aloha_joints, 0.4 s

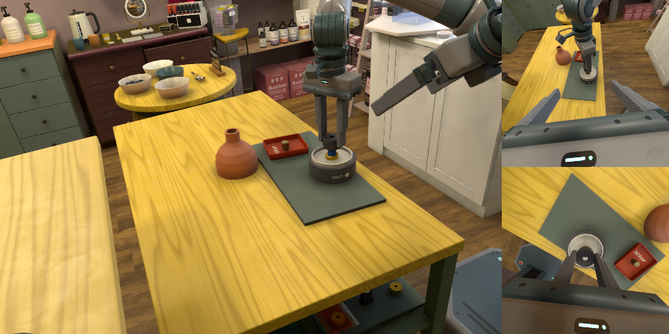R joints -55 141 54 102 114 -74 -152, 602 -252 110, 0 0 -100, 39 -92 0, 43. L joints 78 22 -39 104 -87 90 -4, 587 -28 284, 10 -74 -67, -99 -13 0, 128. Torso joints 592. Camera 1079 499 568, -28 -82 -51, -91 39 -12
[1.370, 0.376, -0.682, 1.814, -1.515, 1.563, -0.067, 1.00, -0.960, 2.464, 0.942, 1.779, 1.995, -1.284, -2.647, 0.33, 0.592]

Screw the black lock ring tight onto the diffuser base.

[1.370, 0.376, -0.682, 1.813, -1.515, 1.563, -0.068, 1.00, -0.991, 2.459, 0.950, 1.782, 1.970, -1.274, -2.763, 0.26, 0.592]
